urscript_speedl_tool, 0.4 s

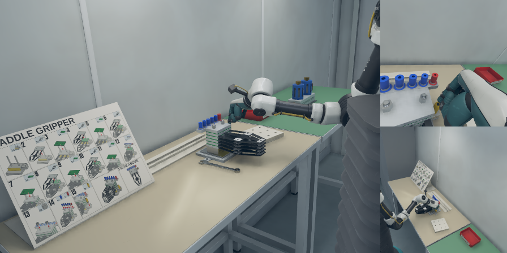R 131 444 1278, -37 93 9, -18 -16 97, 0, tips 21 44 80, 18 48 125, 6 43 75, -10 40 66, -22 38 59. Base. Camera 1394, -2 33 94, 100 7 0

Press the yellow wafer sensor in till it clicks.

speedl(in_tool([-0.015, -0.009, 0.043, 0.00, 0.00, 0.00]), a=5)
rq_move(255)
set_thumb([0.000, 0.000, 0.000])
set_index([0.000, 0.000, 0.000])
set_middle([0.000, 0.000, 0.000])
set_ring([0.000, 0.000, 0.000])
set_little([0.000, 0.000, 0.000])
set_base([0.000, 0.000, 0.000])
